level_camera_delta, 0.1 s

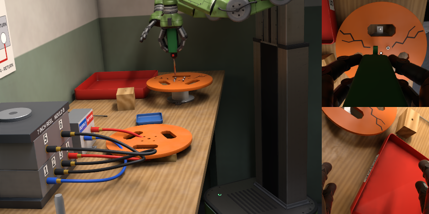R -46 404 2324, -14 82 -55, -89 -35 -30, 126, tips 18 -74 147, 18 74 147, -18 74 147, -18 -74 147. L 24 394 2081, 1 100 1, 98 0 -20, 35, tips 19 25 146, 18 -26 146, -18 -25 146, -18 24 146. Base. Camera 617, -2 30 95, 100 7 0

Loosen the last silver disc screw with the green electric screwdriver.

R499500500500500500500 L501508500500500500485t499464482i500549471m500548471r500453472 B500500500
